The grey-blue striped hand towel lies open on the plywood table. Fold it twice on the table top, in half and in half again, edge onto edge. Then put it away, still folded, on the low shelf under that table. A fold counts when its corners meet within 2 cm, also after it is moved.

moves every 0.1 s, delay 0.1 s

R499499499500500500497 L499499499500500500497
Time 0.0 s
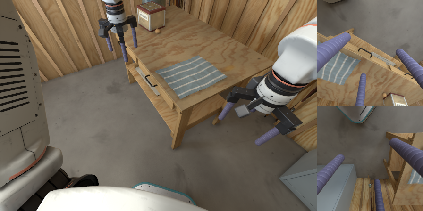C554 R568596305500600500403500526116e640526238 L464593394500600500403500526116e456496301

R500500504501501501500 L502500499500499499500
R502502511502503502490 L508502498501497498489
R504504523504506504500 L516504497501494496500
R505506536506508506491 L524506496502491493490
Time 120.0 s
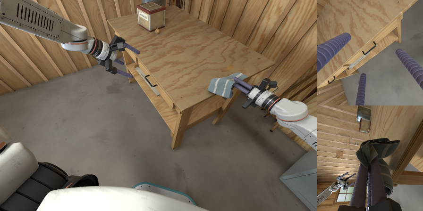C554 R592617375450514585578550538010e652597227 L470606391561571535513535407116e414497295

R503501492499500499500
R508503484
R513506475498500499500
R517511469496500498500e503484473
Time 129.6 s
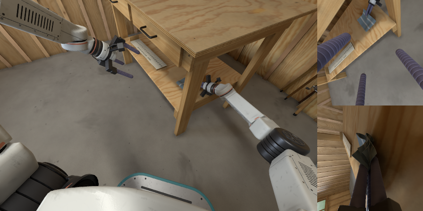C554 R570679433455546577586545523010e606616292 L470607391561571535513535407116e414498295

R503502497
hold
hold
hold
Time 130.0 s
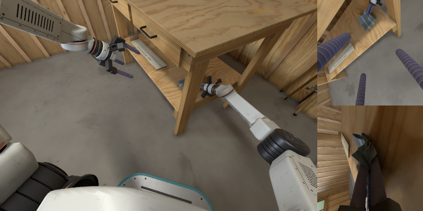C554 R571680433456547576587544523010e606617291 L470607391561571535513535407116e414498295

hold
hold
R501498499
hold
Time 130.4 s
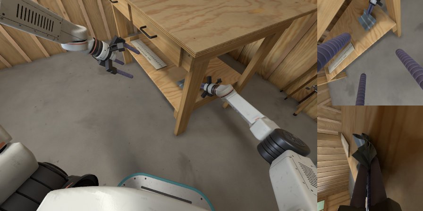C554 R571680433456547576587544523010e606617291 L470607391561571535513535407116e414497295

hold
hold
hold
R500498499
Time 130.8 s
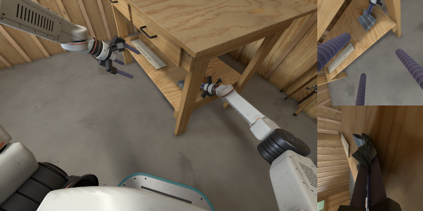C554 R572680433456547576587544523010e606617291 L470607391561571535513535407116e414497295

R500498499500500500510
R500497500500500500503
R500497499500500500512
R501497497
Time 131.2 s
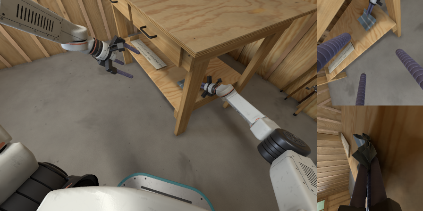C554 R572679433456547576587544523017e606617291 L470607391561571535513535407116e414497295

R503497494500500500506
R506497490
R507497487e516496492
R508498485e517495491
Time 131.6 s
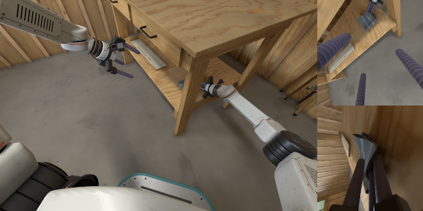C554 R574679430456547576587544523024e610616289 L470607391561571535513535407116e414497295

R509496484500500500503e517497488
R510495482
R512492481500500500512
R515485481501500501500
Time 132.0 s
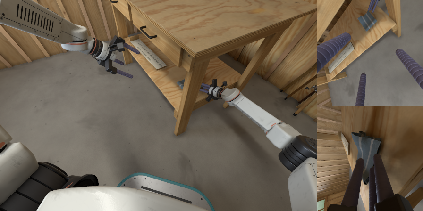C554 R578678423456547576587544523033e619613284 L470607391561571535513535407116e414498295

R517479481501499501515
R518476480501499501500
R519474480501499501517
R522473480
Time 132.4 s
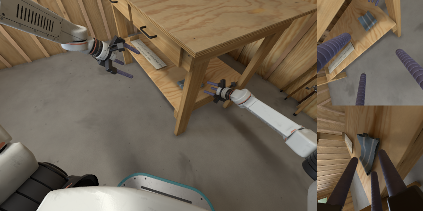C554 R586669414455546577586545523060e630608275 L470607391561571535513535407116e414498295

R525472480500500500520
R527471480499500499500
R528471480497499499521
R527473481497499498500
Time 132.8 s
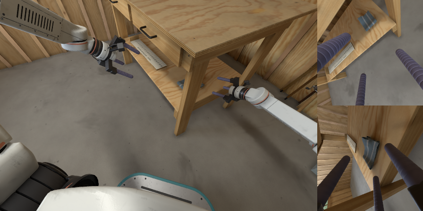C554 R597657405456547577587544523096e640600265 L470607391561571535513535407116e414498295

R524476484498500499509
R518482488498500499500
R511488492
hold
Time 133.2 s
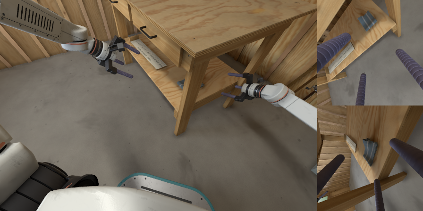C554 R607648399457550575588543521116e646592257 L470607391561571535513535407116e414498295

R501498499
hold
hold
hold
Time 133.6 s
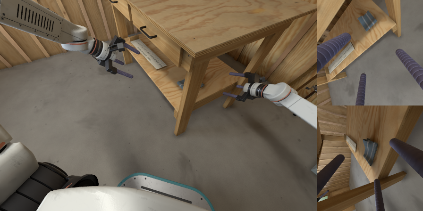C554 R607647399457550575587543522116e646591256 L470607391561571535513535407116e414498295

L500501499
Re500500502 L500503499e502506502
R499498499e501502502 L500506500e502509502
Re501505500 L499509500e502511502
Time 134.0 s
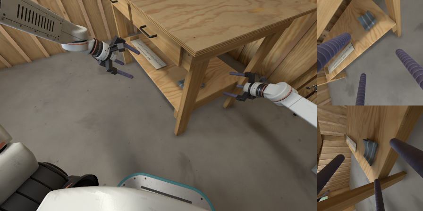C554 R607646399457550575587543522116e647590256 L470607391561571535513535407116e414497295

Re501507501 L499511499e501513502
R500498500e501509501 L500514499e501516502
Re501510501 L500515500e501518502
Re501510500 L500517500e501519502
